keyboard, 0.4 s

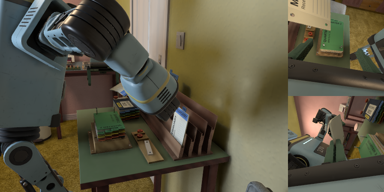R -37 218 771, -48 -1 88, 37 91 21, 3. L -173 245 935, 15 67 -73, -98 0 -20, 110. Base. Camera 470, 1 31 95, 100 -2 0

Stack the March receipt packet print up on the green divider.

R> a46 f51 s25 k3 e6 j15 x3
